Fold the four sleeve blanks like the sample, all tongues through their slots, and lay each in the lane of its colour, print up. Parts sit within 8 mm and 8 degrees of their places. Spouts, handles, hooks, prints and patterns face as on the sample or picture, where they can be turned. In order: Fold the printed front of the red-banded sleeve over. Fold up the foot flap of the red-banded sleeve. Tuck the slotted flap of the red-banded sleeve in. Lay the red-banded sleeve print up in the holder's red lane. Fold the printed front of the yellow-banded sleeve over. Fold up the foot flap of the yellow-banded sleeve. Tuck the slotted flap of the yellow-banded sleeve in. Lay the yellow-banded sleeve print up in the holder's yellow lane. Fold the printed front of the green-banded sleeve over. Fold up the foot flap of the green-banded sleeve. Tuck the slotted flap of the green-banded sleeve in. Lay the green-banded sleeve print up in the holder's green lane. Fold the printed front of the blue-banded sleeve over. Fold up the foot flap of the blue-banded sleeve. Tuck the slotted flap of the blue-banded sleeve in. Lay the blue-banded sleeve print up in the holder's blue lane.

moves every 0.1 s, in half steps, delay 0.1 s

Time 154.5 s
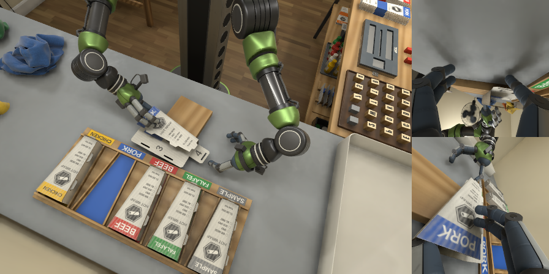C564 R475650329570528434477421443034t500446646i512499640m488494639e436589437 L528665315453576545439510421089t500554646i512448646m488447647e541595383

R501504506497498506500 L481496516517490509500
L481496516516490511500
R501506506498500504500 L485496514512490509500
L487496510510492508500
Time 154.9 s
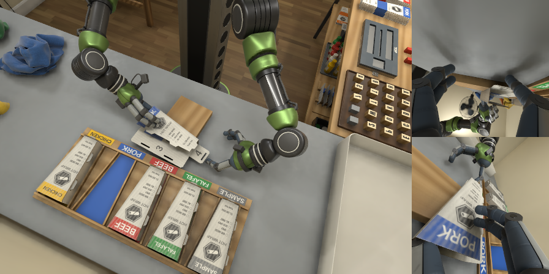C564 R475650329570528434479420443034t500446646i512499640m488494639e436590437 L525664317448570549443514419089t500554646i512448646m488447647e541595382

L494490506510492508500
L498484504509492511500
L496470505511492515500
L490462511510494517500
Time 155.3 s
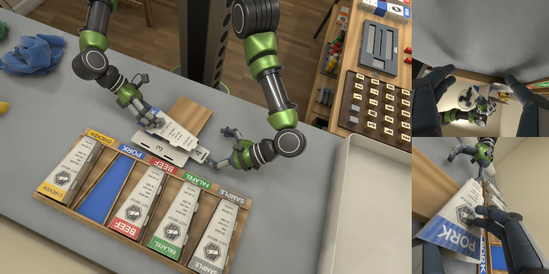C564 R475650330570528434479420444034t500446646i512499640m488494639e437590437 L523663318442564550446516417089t500554646i512448646m488447647e542595382

L478460518507496517500
L469468525505500516500
L465478527503500512500
L468488524501500509500
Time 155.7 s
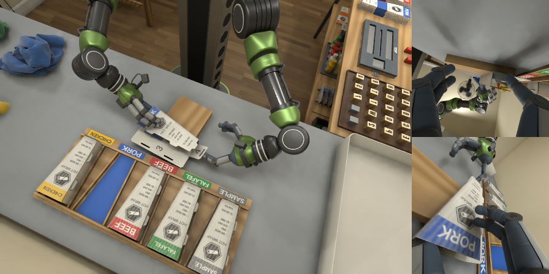C564 R475650330570528434479420444034t500446646i512499640m488494639e437590437 L520657320435556551447514417090t500554645i512448646m488447647e542596384

L474494520501500506500
L479498515
L487498510t500499500
L494500506t500499500
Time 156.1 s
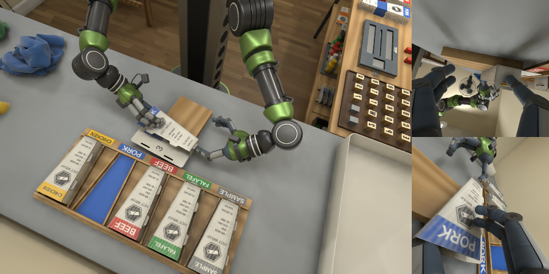C564 R475650330570528434479420444034t500446646i512499640m488494639e437590437 L516655323432552551446513417090t500555645i512448646m488447647e540598388

L502500496497500499500
L508502482496496498500
L501508458493490495500t500498501
L486514441491484493500t500499500
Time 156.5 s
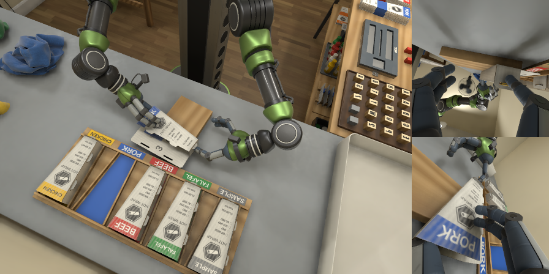C564 R475650330570528434479420444034t500446646i512499640m488494639e437590437 L516655322432553550447512416090t500554645i512448646m488447647e540598388

Rm500507502 L474516439491484493500
Rm500509503 L470514448493486495500t500501500
Rm500509503 L479508468t500501500
Rm500502501 L489504485496496498500
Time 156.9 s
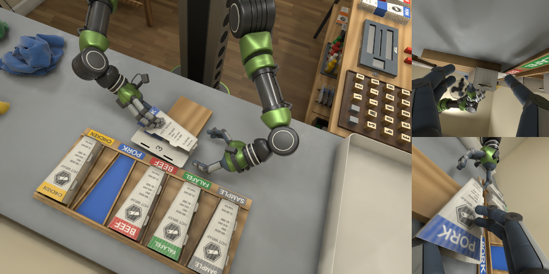C564 R475650330570528434479420444036t500446646i512499640m488499640e437590437 L513658312430557542455510411089t500553645i512448646m488447647e539596383

Rm500498500 L496500498
Rm500497499
hold
L499502503
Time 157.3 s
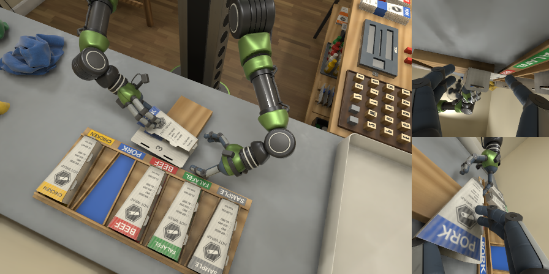C564 R475650330570528434479420444036t500446646i512499640m488500641e437590437 L511659310429559540457509410089t500554646i512448646m488447647e539595383

L493516509501496497500
L485528514
L474530520504496495500
L471522522504500495500
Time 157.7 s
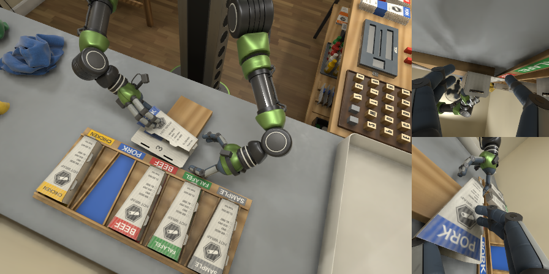C564 R475650330570528434479420444036t500446646i512499640m488500640e437590437 L510661311429559539458510410089t500554646i512448646m488447647e538596384

L473512518505502497500
L478502513504504500500
L487494505506504506500
L493484500507504512500
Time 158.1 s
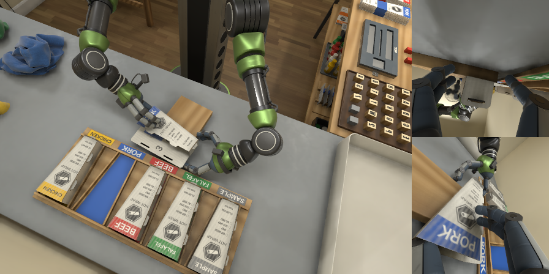C564 R475650330570528434479420444036t500446646i512499640m488500640e437590437 L506664314431559542458514410089t500554646i512448646m488447647e537597385

L498472497513510514500
L496462498517518513500
L488460503518530503500
L477466511510536494500
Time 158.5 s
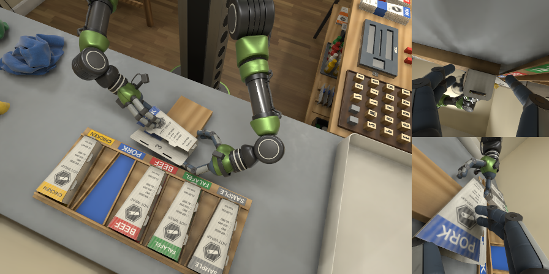C564 R475650330570528434479420444035t500447646i512499640m488500640e437590437 L505660313430550551451517415090t500555645i512448646m488447647e538593379

R500504504 L468476524495534484500
L463484531480528482500t500499500
L462490538468520481500
L460492539462512483500
